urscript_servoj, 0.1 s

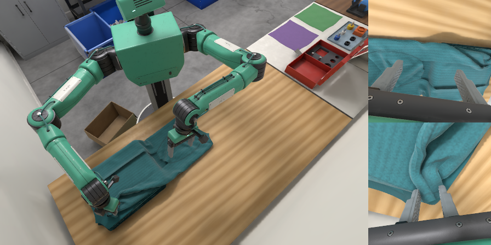R joints 98 42 -106 72 -90 77 -118, 745 -370 917, 15 -9 -98, 54 84 0, 32. L joints 104 20 -87 87 99 -83 -91, 636 -7 1085, 16 -22 -96, 34 -90 26, 90. Torso joints 577. Base. Camera 1004 -48 1900, -51 9 -86, 29 95 -7
servoj([1.7108, 0.7394, -1.8489, 1.2578, -1.5762, 1.3385, -2.0530]) # right
rq_move(181) # right
servoj([1.8098, 0.3555, -1.5149, 1.5142, 1.7233, -1.4489, -1.5954]) # left
rq_move(46) # left
set_torso([0.577])
set_base([0.000, 0.000, 0.0000])

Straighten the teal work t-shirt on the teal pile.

servoj([1.7071, 0.7379, -1.8493, 1.2565, -1.5780, 1.3347, -2.0518]) # right
set_base([0.000, 0.000, 0.0004])
